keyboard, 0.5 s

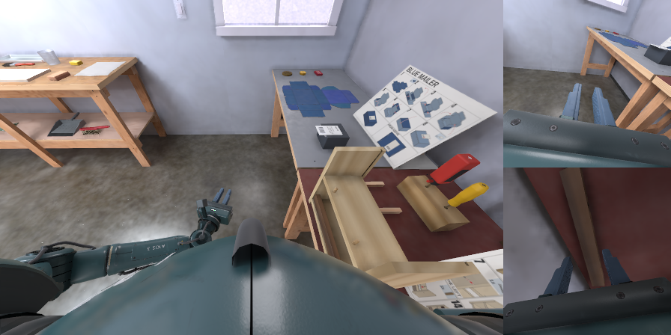R 805 496 62, 20 98 -3, -96 20 18, 50. L -102 552 356, 24 19 95, 97 0 -25, 20. Base. Head 0 49. Camera 1362, 0 75 66, 100 0 0

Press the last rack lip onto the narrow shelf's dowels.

R> d6 f38 s9
